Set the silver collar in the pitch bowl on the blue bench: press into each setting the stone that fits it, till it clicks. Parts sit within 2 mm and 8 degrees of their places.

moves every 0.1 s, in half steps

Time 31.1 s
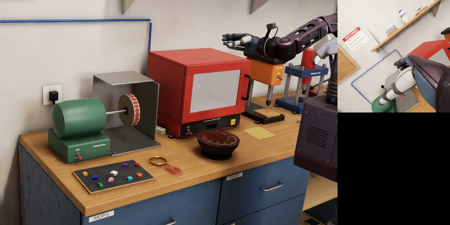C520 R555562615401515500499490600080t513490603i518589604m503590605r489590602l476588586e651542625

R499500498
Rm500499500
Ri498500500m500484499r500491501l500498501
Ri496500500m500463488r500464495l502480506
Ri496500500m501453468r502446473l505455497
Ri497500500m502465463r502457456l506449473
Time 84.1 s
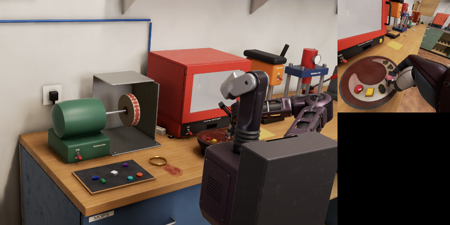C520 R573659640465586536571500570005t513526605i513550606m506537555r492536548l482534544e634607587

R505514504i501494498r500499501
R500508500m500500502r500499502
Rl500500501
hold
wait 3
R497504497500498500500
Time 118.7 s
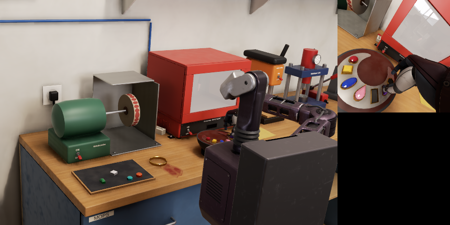C520 R573659657486599507451487586027t515508606i513559606m505536562r492533555l482532550e639620587

R425480440494500508500t498505499
R413492436491498508500t497512499
R409498435491498508500t498512499
R406498432491498508500
R405498429492498509500e461476519
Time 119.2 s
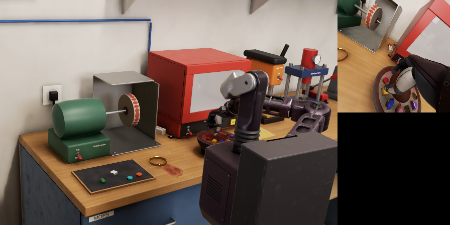C520 R554656643480598501451490586020t513516604i513561606m505536562r492533555l482532550e633616590

R405500429491498508500
R405500429491500508500
R404502431491500508500
R405502432491498508500e435478522
R407502431491498508500e428480521
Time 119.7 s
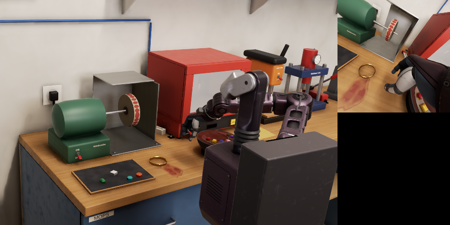C520 R530656625474596493450493587019t513517604i513561606m505536562r492533555l482532550e618610596

R407502431492498509500e425482518
R405504429492498509500e421488517
R407504431491498508500e416490514
R407506431491498508500e411494510
R405506432492498509500e408498504
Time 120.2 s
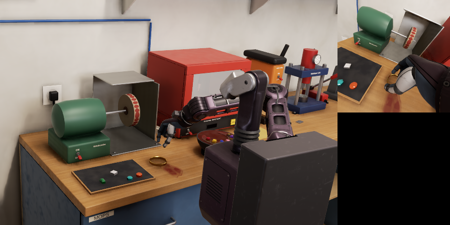C520 R506657608467593485449496586019t513517604i513561606m505536562r492533555l482532550e597606600

R405508432494498508500e405506502
R407512431494498508500e404508496
R408516432494500508500e405512492
R408522432494500508500e404520488
R410530433492498506500e405528483
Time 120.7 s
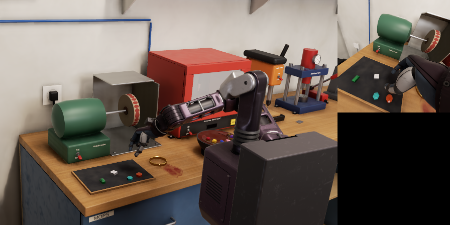C520 R482660590462590479449498586019t513517604i513561606m505536562r492533555l482532550e572608599

R413542433492498506500e408534479
R423546442495498506500
R442546454
R460540470499500504500
R478532482
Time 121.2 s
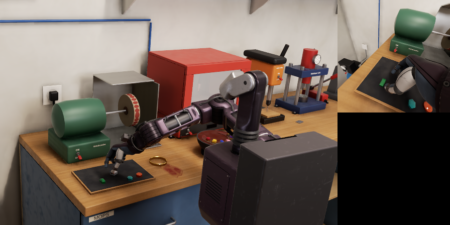C520 R462672576458587474448500585019t513517604i513561606m505536562r492533555l482532550e553618594

R492520491499500502500
R498510496
R501504498
R501502498
hold
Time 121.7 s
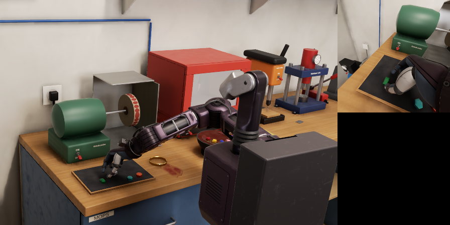C520 R461675575458587474448500585019t513517604i513561606m505536562r492533555l482532550e551620594

hold
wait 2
R495508496
R489518494
R486524491
R488524493e485512493
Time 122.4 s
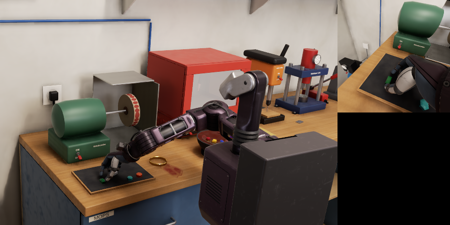C520 R459678574458587473447500585019t513517604i513561606m505536562r492533555l482532550e550623593

R494520495
R497512497
hold
hold
Rt499503500i499494499
hold
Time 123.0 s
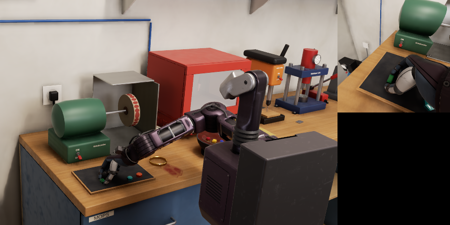C520 R458681574458587474448500585019t513517604i513561606m505536562r492533555l482532550e548624592

Rt500503500i500494500
Rt499504500i500496500
Ri500496500
Rt499504500i500495500
Rt500501500i500499500
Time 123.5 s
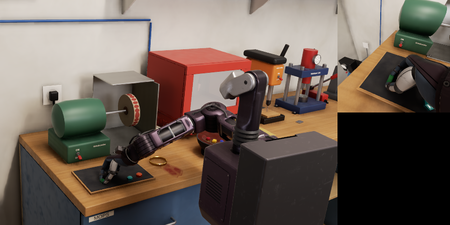C520 R458680574458587474448500585012t513521605i513554605m505536562r492533555l482532550e548624592

Rt500505499i501495499m500500499r500500499l500500499
Rt500508498i501493497m500500497r500500498l500500498
R500498497r500500497
R500492497i501493498m500500497l501500498
R498484499t500505499i501495499m500500497r500500498l501500498
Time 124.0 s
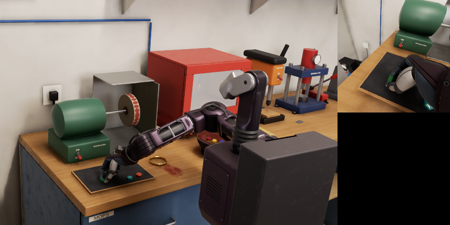C520 R458680574458587474448500585010t513522604i513553605m505536559r492533553l483532548e548624592

R500478500r500501498
R501478498l500501499
R500480497r499501499
hold
hold
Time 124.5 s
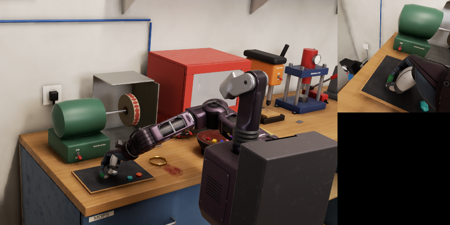C520 R458676574458587474448500585010t513522604i513553605m505536557r491534551l482533546e549621592

hold
R510486503500498500500
R524474512500496500500
R539460525500494500500e550466521
R556454533500490500500e568460525
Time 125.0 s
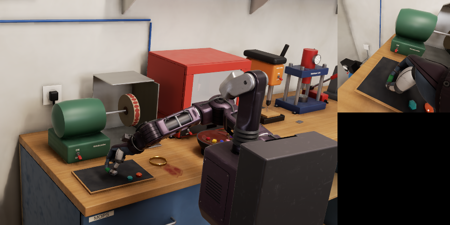C520 R462671576458587473446500584010t513522604i513553605m505536557r491534551l482533546e554618595

R574448546500488500500e589460530
R586452553500488500500e604466529
R593458556500486500500e615474525
R597468559500486500500t501506499e618482517
R597474559500486500500t502506499i501494499l500500499
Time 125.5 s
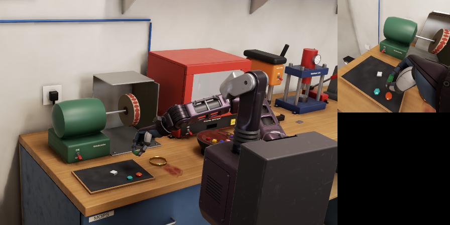C520 R484660590461586468436500577010t513522604i513553605m505536557r491534551l482533546e581610601

R597480559498486499500t502507499i501493499m500501499r500501499
R598484560500486497500t501506499
R600488562501486498500t500507499i500493498l500501499
R598492560501486498500t500505499i500495498e600520486
R600496562500486500500e591532484
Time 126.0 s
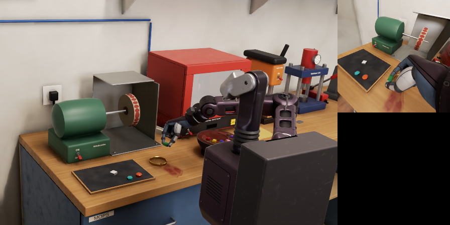C520 R510656606465586464428500569011t514522605i513553606m505537556r491535550l482534545e609613600

R598498560500484500500l500500501e579536483
R600500562501484498500m500499501
R598500560501486498500
R598498560501486498500
R598500560501486498500
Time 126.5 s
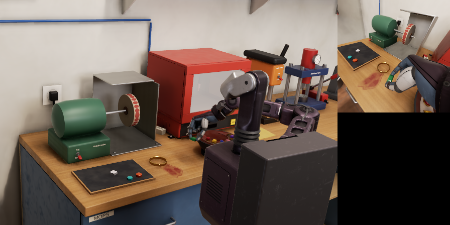C520 R538656624470586459419500559010t514522605i513553605m506536557r491535550l482534546e627622595

R597500562500486500500
R598500563500486500500e518510491
R598500560501486498500t500506499i501494499
R598500560501486498500t500507498i501493498m500500499
R597504559501488498500t500508498i501492498l501500499
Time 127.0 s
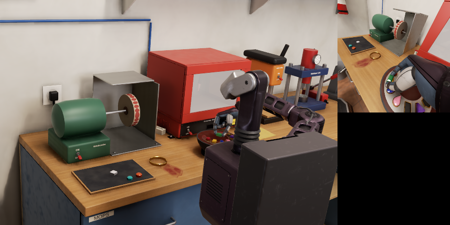C520 R564656640475586456413500549010t513522605i513553605m506536557r491535550l482534546e631626593

R580510551501490498500t500509498i501491498m500501498r500500499
R562514538
R538516523m500501498r500500499l500500499
R520516511501498498500r500500499
R507514504t500506499i501494498
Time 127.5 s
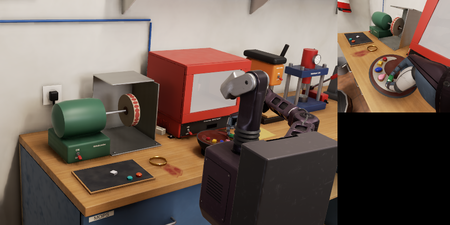C520 R576660648477586455411500546010t513522604i513553606m506538555r492535549l482534544e628628596

R502508501t500505499m500499501r500500501l500500501
Rm500499502
R500500497i501495499
hold
hold
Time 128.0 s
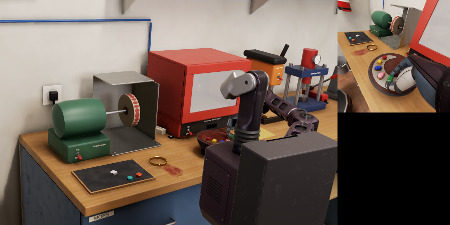C520 R577661648477587456411500546010t513522605i513553606m506537556r492535550l482534545e628628596

R497500497
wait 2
R500498497
hold
R500500497
R498504496500498500500
R497508495500496500500e496494502
R498512496e496498505
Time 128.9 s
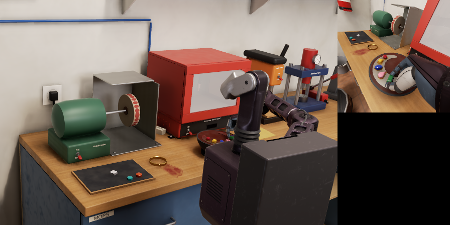C520 R577662648478587455410500544010t513522605i513553606m506537556r492535550l482534545e627628596

R498510496
R497506495
hold
R496500499
R496500502
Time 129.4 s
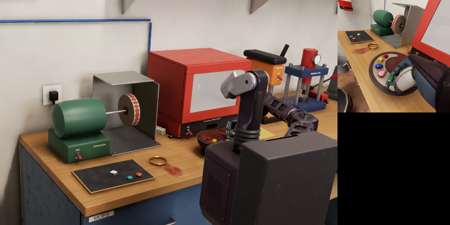C520 R577664648478587455410500544010t513522605i513553606m506537556r492535550l482534545e627628596

R502498501
R504498498
R504500495
R502500494
R498500496
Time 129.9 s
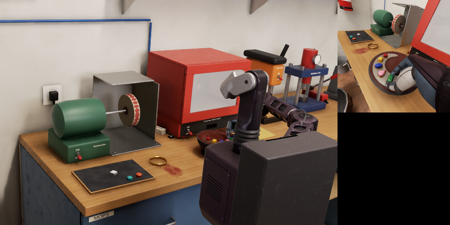C520 R577664648478587455410500544010t513522604i513553606m506537556r492535550l482534545e627629596

R497500497
Rt501505499i500493498m500500501r500499501
hold
hold
Rt500503499i500497499
R498498499t499500500i500501500m500500499r500501499
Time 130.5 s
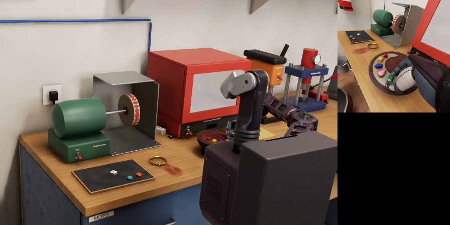C520 R577664648478587455410500544010t513522604i513553606m506537557r492534551l482534545e627629596

R498496496505500497500t500498500i500502500
R498492496511500496500t500496500i500504500
R498484496519502495500
R497478495525504495500t500499500i500505500m500500502r500500501l500500501
R495478493531504494500t500502500i500502500m500501503l500499502
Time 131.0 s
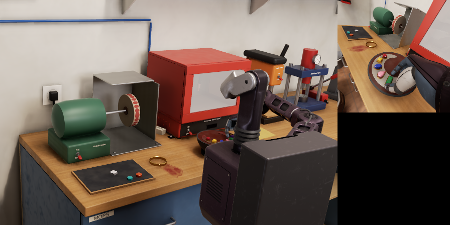C520 R577661648481592466411498545016t513518604i513558606m506537556r492535550l482534546e632627593

R494480495534504494500m500500505r500500503l500499503
R488486498534502497500r500500502l501499502
R480492502531502497500t499501500l501499502
R480498502528502497500m499500501r500500502l500500501
R482504500524500496500l500500502
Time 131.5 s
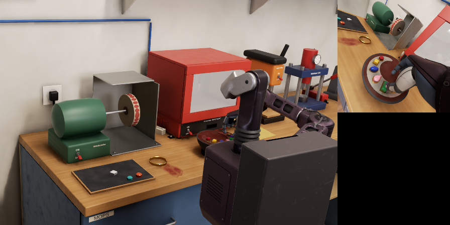C520 R573659649484598494412488545015t513520604i513559606m506537561r492535553l482533549e638627589

R490512500514500499500m500500501l500500501
R496518499m500500501r500499501
R498520499
R498528499
R497534500
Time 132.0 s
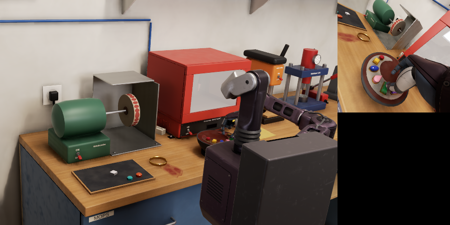C520 R573661649484599501412485545013t512522604i513559606m505536562r492534555l482533550e639628588

R496540502t501498501r500500501
R495542503
Rt502496502
Rt502494503
hold
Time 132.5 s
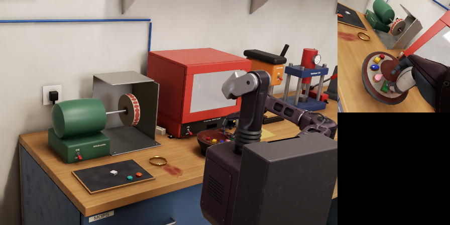C520 R573661649484599501412486545011t512524603i513559606m505536562r492534556l482533550e639628588

Rt501493503
R493526502t501493503
R493502502t501492503
R487486497496504502500t502491502
R476476482495512503500t501492501e504486495
